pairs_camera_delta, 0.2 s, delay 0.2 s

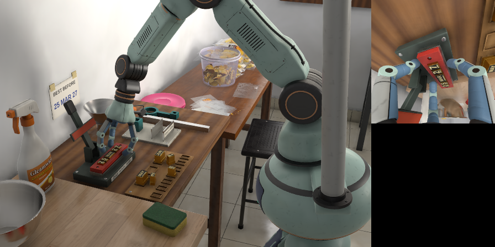R -223 74 1394, -25 95 21, 31 28 -91, 61, tips 0 -39 147, 35 20 147, -32 19 147. Base. Camera 764, 0 -89 -46

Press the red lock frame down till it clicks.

position x=-2 y=-8 z=-11 rotation rx=+2.1 ry=+2.3 rz=-2.2 grip=-23 thumb thumb_x=+0 thumb_y=+13 thumb_z=+0 index index_x=-11 index_y=-7 index_z=+0 middle middle_x=+10 middle_y=-6 middle_z=+0 | base forward=+0 left=+0 turn_left=+0.0
